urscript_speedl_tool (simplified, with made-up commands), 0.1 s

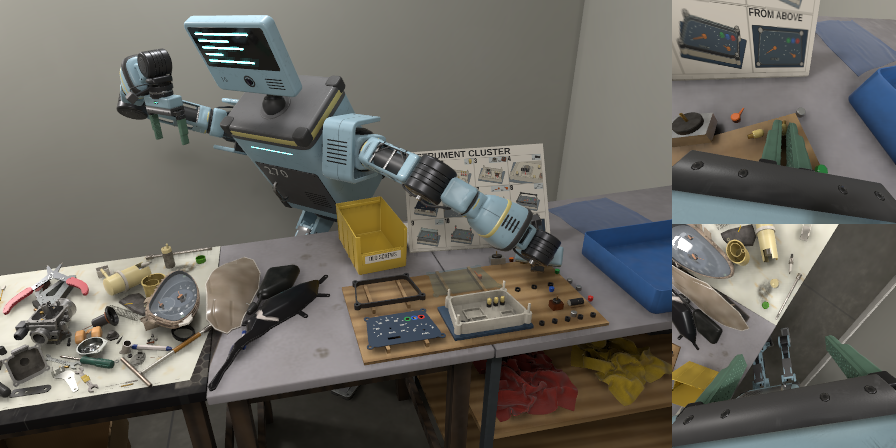R -505 417 1420, 0 100 0, -81 0 59, 110. L 505 769 1205, 28 62 73, 93 0 -36, 8. Base. Camera 792, -3 46 89, 100 7 0

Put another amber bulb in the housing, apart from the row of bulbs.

right: speedl(in_tool([0.000, 0.000, 0.000, 0.00, 0.00, 0.00]), a=5)
right: rq_move(0)
left: speedl(in_tool([0.047, 0.000, -0.038, 0.00, -0.03, 0.00]), a=5)
left: rq_move(242)
set_base([0.000, 0.000, 0.00])
